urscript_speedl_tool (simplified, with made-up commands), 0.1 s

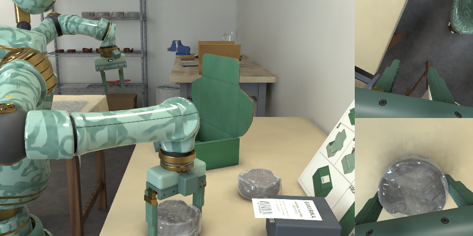R -5 393 713, -3 100 5, 79 -1 62, 100. L -236 257 1460, 10 99 5, -96 11 -24, 50. Base. Camera 418, 0 25 97, 100 0 0

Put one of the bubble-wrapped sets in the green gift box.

right: speedl(in_tool([0.009, -0.001, -0.172, 0.00, 0.00, 0.00]), a=5)
right: rq_move(58)
left: speedl(in_tool([0.000, 0.000, 0.000, 0.00, 0.00, 0.00]), a=5)
left: rq_move(139)
set_base([0.000, 0.000, 0.00])
